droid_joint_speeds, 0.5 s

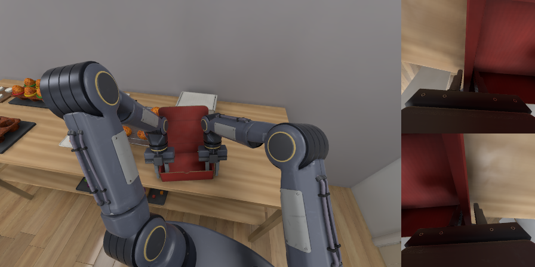R joints -37 67 7 69 -13 81 27, 380 116 891, -37 -17 -91, 43 -90 0, 26. L joints 4 24 -21 117 -11 57 12, 292 303 891, -37 -17 -92, 42 -91 0, 26. Torso joints 516. Base. Camera 46 32 1527, 61 25 -75, 38 -93 0

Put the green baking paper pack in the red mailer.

[0.00, 0.00, 0.00, 0.00, 0.00, 0.00, 0.00, 0.76, 0.00, 0.00, 0.00, 0.00, 0.00, 0.00, 0.00, 0.76, 0.000, 0.000, 0.000, 0.000]
